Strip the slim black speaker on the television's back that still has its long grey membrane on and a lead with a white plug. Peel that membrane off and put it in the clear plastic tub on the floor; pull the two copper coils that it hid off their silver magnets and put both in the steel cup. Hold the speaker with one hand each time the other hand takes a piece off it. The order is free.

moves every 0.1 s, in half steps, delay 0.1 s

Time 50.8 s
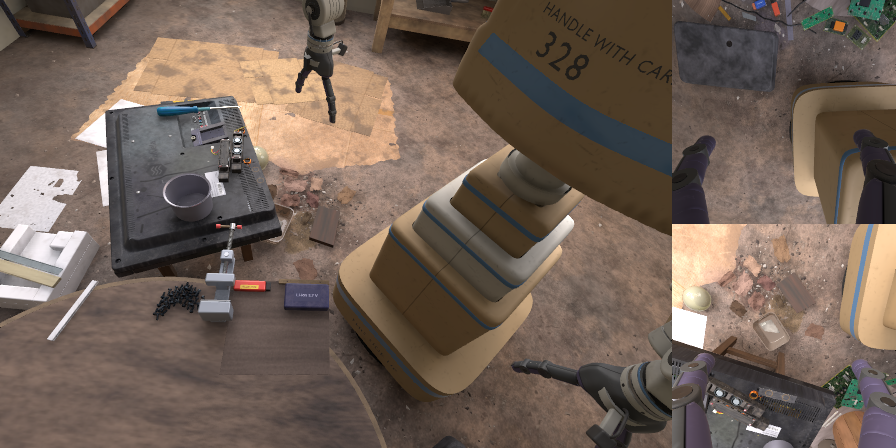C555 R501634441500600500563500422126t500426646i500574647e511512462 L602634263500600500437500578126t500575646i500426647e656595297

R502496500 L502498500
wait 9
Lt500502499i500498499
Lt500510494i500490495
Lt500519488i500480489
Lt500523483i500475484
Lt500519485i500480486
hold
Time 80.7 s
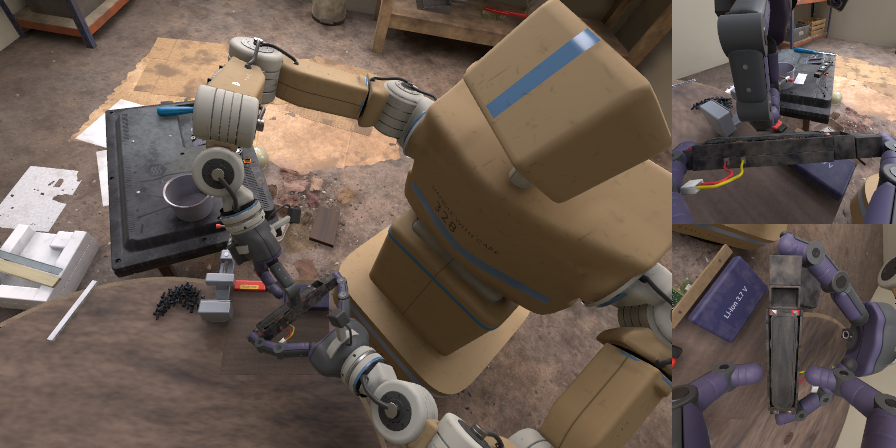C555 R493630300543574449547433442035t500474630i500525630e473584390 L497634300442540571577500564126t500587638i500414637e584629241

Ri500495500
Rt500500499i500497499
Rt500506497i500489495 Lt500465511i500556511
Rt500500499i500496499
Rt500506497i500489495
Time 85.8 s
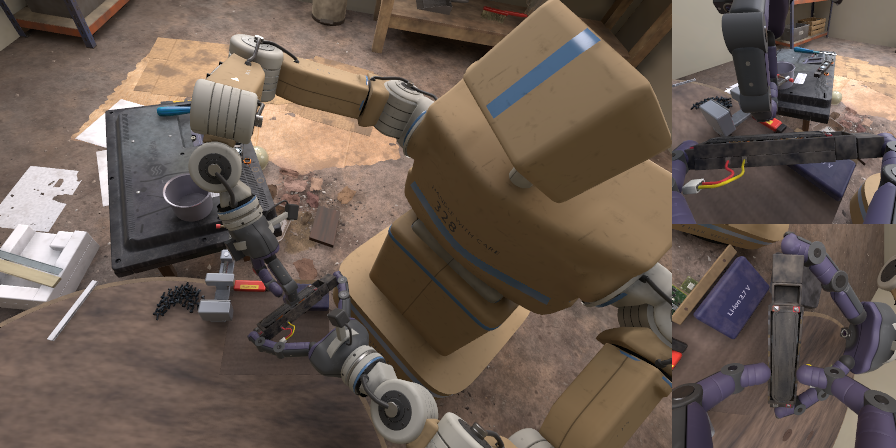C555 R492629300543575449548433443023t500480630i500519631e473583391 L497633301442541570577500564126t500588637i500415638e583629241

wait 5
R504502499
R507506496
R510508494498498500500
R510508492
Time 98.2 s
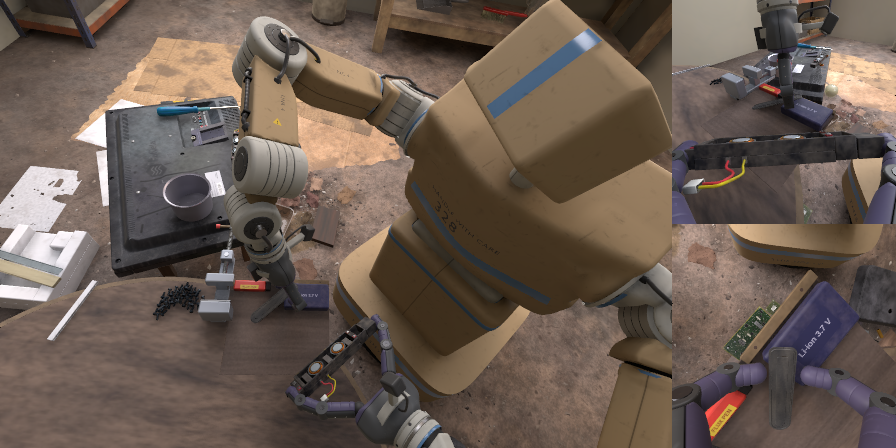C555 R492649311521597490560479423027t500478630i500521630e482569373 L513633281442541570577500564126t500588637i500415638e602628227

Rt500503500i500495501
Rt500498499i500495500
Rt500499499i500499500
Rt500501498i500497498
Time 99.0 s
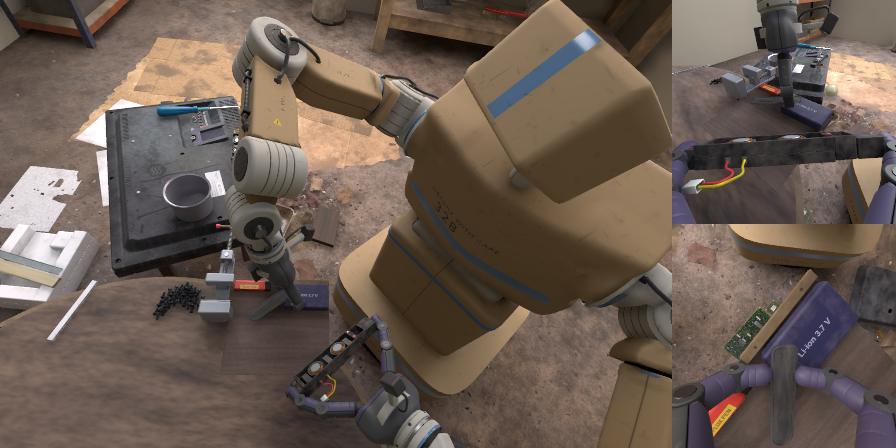C555 R492649311521597490560479423018t500482629i500517629e482569373 L513634281442541571577500564126t500588637i500415638e602628227

hold
hold
R501498502
hold
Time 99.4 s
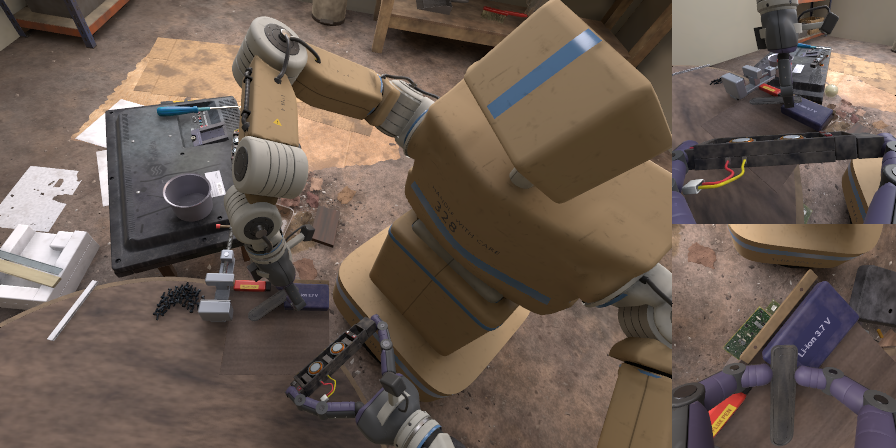C555 R492649311521597490560479423018t500482629i500517629e482569373 L513633281442541571577500564126t500588637i500415638e602628227

R501494502
R501492502
R502490500
R502486500t500501500i500497499
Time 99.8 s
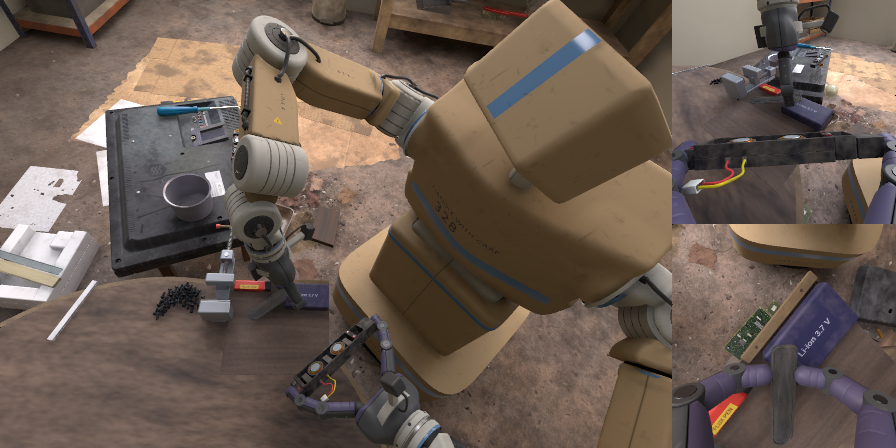C555 R492648311521597490560479423018t500482629i500516630e482568373 L513634281442541571577500564126t500588637i500415638e602628227

R502482500
R502480500i500498499
R501476502t500501500
R501474502i500497499
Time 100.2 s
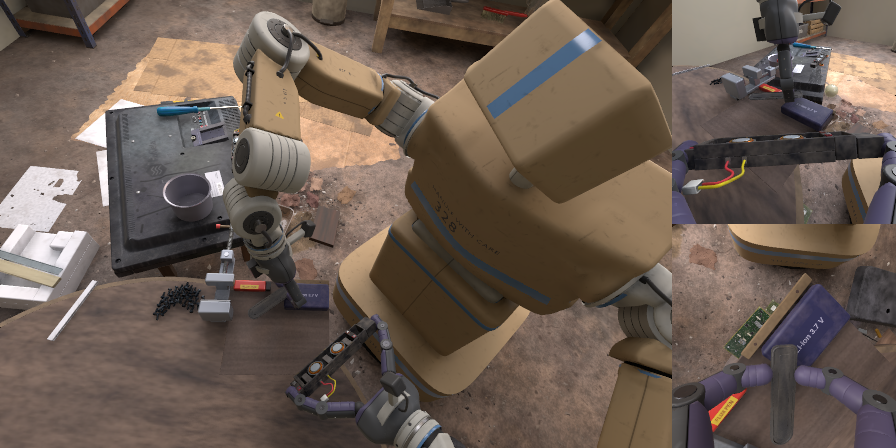C555 R492645311521597490560479423018t500482629i500516630e483567373 L513633281442541571577500564126t500588637i500415638e602628227

R502474500
R502474500
R502476500
R502482500
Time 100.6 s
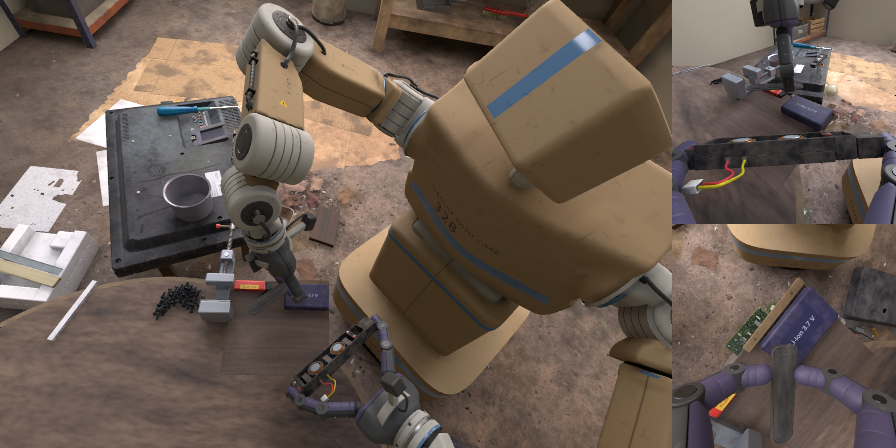C555 R492640311521597490560479423018t500482629i500516630e484564373 L513633281442541571577500564126t500588637i500415638e602628227

R502488500
hold
hold
hold
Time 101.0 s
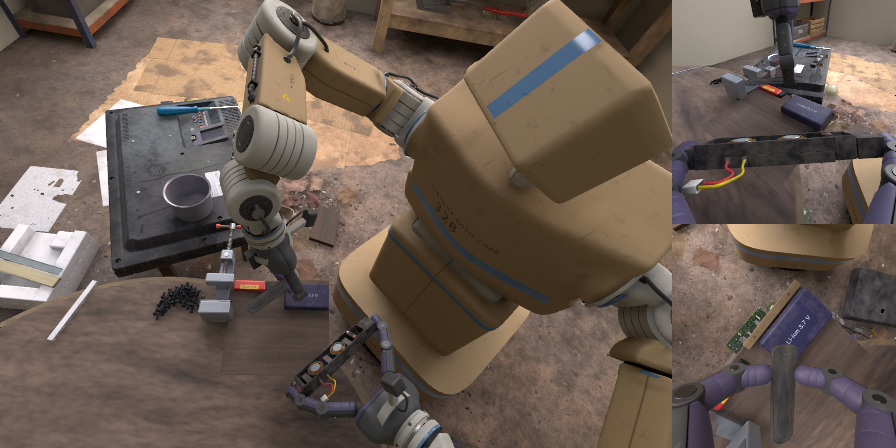C555 R492638311521597490560479423018t500482629i500516630e485563373 L513633281442541571577500564126t500588637i500415638e602628227

hold
R500498502
hold
R499498504
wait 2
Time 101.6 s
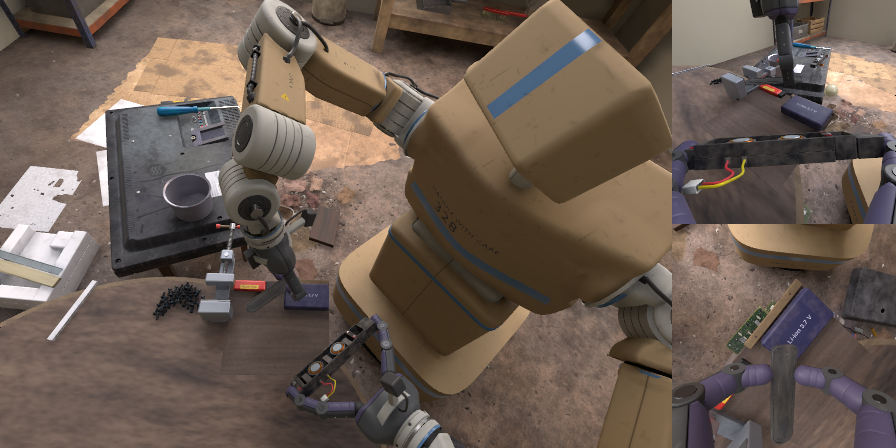C555 R492638311521597490560479423018t500482629i500516630e485563373 L513633281442541571577500564126t500588637i500415638e602628227

R502498500
R503496503
R516490518
R530486538
R536488564502502499500
R536496584506504493500e482502566
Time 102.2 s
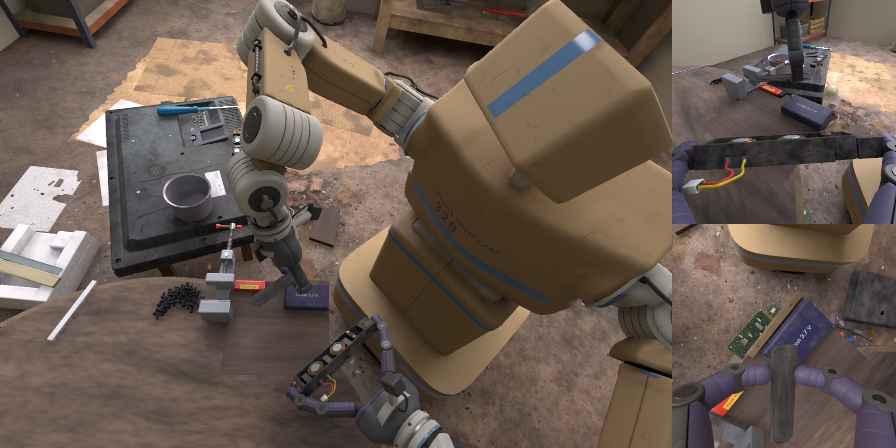C555 R495637315520597489560479423018t500482629i500516630e484563378 L513633281442540571577500564126t500588637i500415638e602628227

R527508597509504490500
R519520603511504490500t500502500i500496498
R516538598512500491500
R517554586514496493500t500503500i500495498
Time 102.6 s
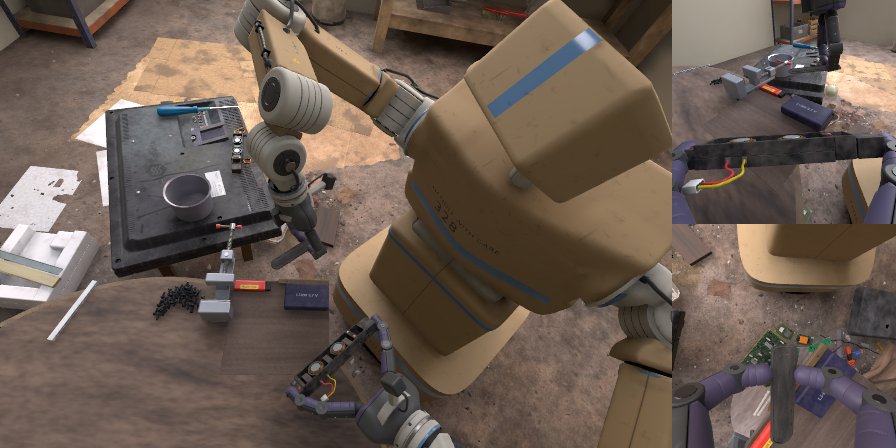C555 R501639334525597493557480420018t500482629i500516630e480565394 L513633281442541571577500564126t500588637i500415638e602628227

R519572568515490497500t500503499
R518586554516484500500i500494497
R517590543516482502500i500495497e484538465
R519596541514482501500i500494497e487542460
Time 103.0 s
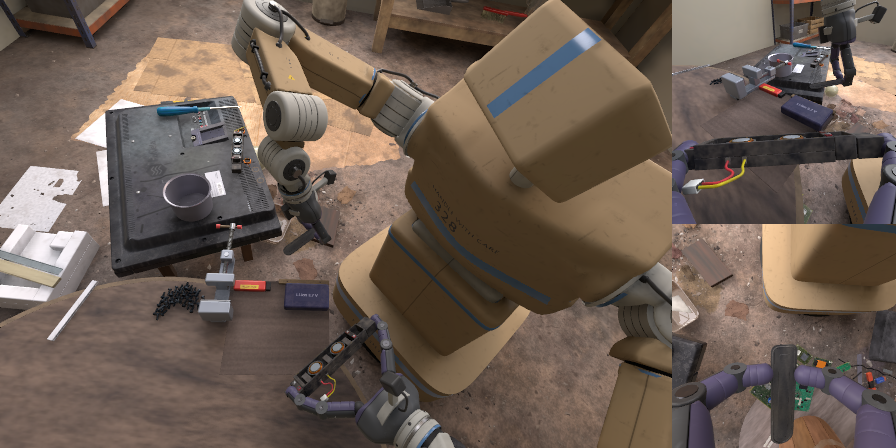C555 R505654349527596505562486422017t500483630i500516630e476573398 L513633281442541570577500564126t500588637i500415638e602628227

R519594540514482503500
R518592539514480503500
R516588545510482502500
R514586555508482502500
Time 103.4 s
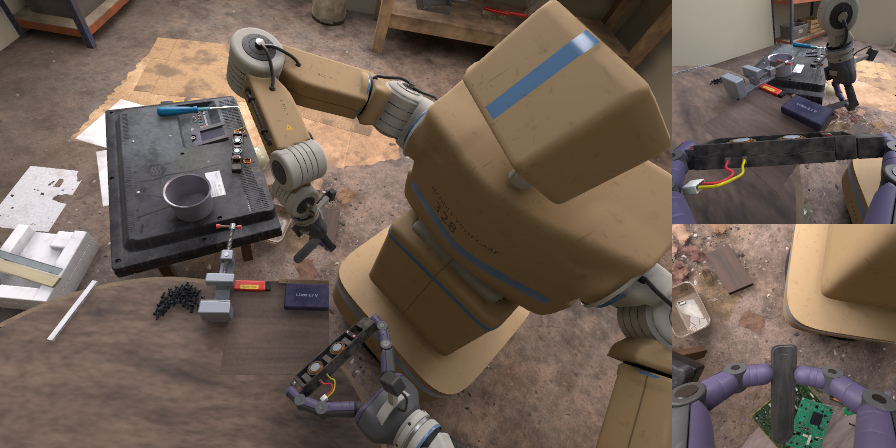C555 R509675358525595519572495431017t500483630i500516630e473583389 L513633281442541570577500564126t500588637i500415638e601628226

R512576564503484503500
R511572575502484500500e493554519
R509564584498484500500
R504554589494486499500e497556582
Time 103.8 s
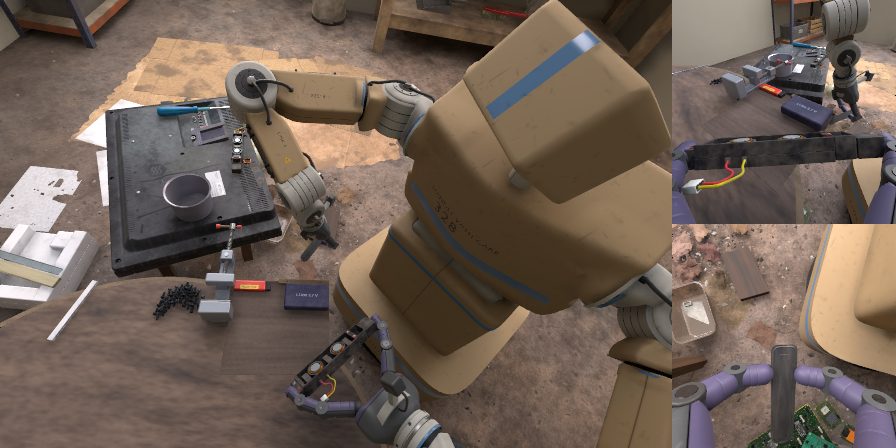C555 R511693372522594526580498440017t500483630i500516630e471597389 L513633281442541570577500564126t500588637i500415638e602628226

R500548595492488498500e503552610
R496544598490486498500e518548625
R489546590490482500500e530542624
R479552588491478504500e539532614
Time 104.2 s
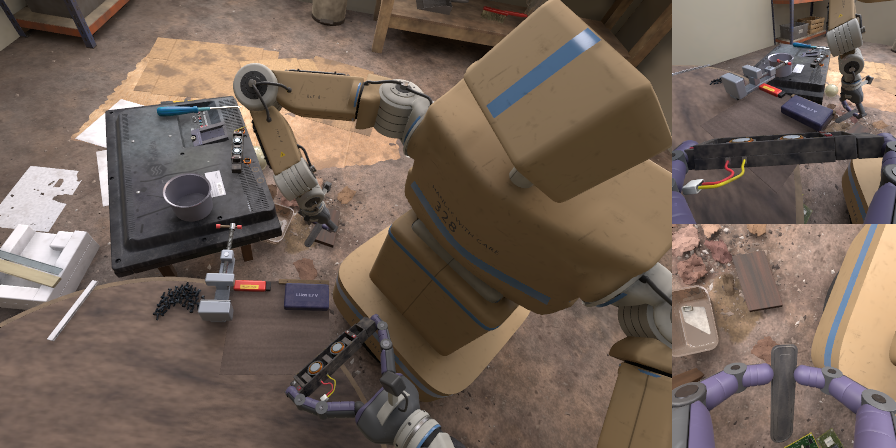C555 R512705392521595523586493449017t500483630i500516630e473607411 L513633281442541570577500564126t500588637i500415638e602628226

R469556581490474508500e545522599
R460558573489470512500
R455558561490468516500
R451558552490468516500
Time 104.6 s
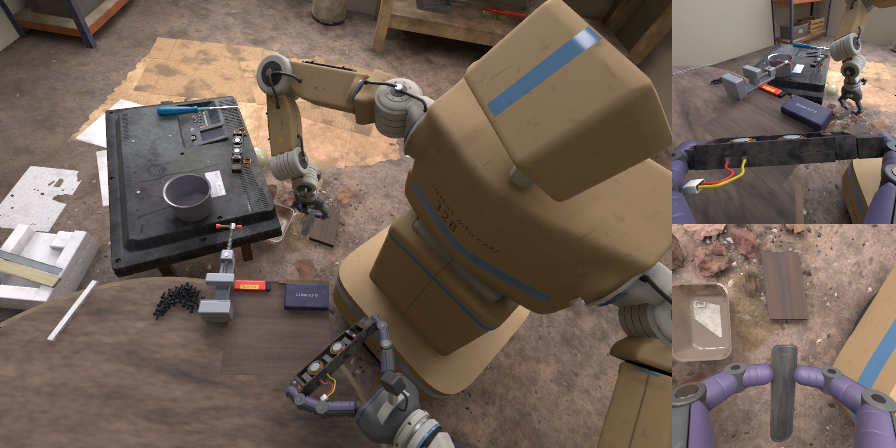C555 R505718410513597520594494467016t500483630i500516630e482613433 L513633281442541570577500564126t500588637i500415638e602627227

R446558547490466518500
R445556541490466518500e524514528
R446554537490466518500
R446556539489466520500
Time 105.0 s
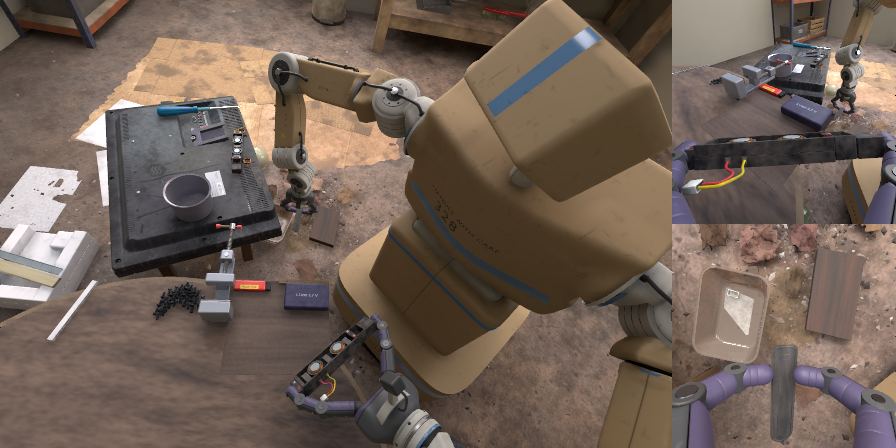C555 R494731421497599516599504491016t500483630i500516630e488615440 L513633281442541570577500564126t500588637i500415638e602627227

R444556536489466520500
R446558537487466520500
R448560531488466518500t500503499i500496498e511550490
R448562527490468518500t500503499i500498500e518564486
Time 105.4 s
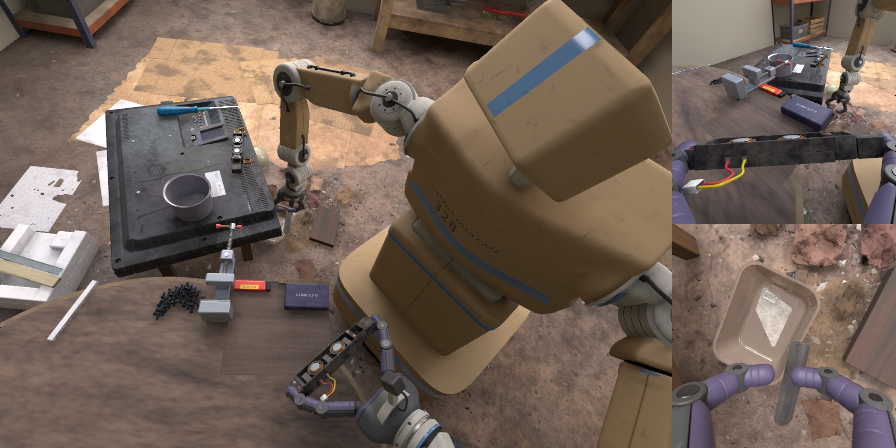C555 R482744431482598507597517515011t500485629i500512628e490620441 L513633281442541570577500564126t500588637i500415638e602627227

R457564517490472516500t500503501i500499503e520574476
R464568506490476514500t500503502i500498503
R471566493491480510500t500503501i500497502
R478554487494486507500t500504501i500496501
